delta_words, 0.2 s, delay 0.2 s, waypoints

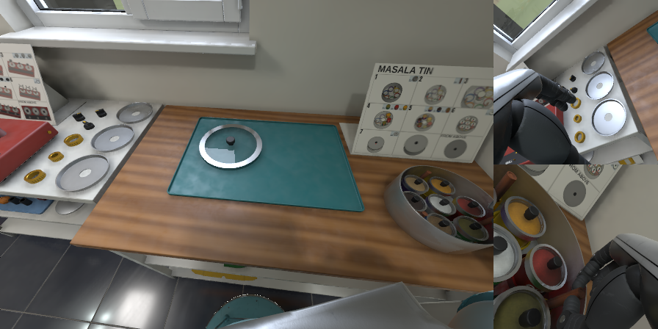R 608 421 174, 19 98 -5, 66 -9 74, 2, tips 18 34 106, 19 57 107, 7 45 64. L -465 96 128, 0 100 0, 20 0 -98, 96, tips 15 12 123, 21 -106 124, 4 -106 125. Base. Head -11 50. Camera 494, 0 77 64, 100 0 0

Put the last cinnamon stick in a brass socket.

R right 3 down 4 near 2 tipaway 3 ccw 1 tipleft 3 close 1t500503498i501497499m500500500 L right 0 tipaway 0 B500500500
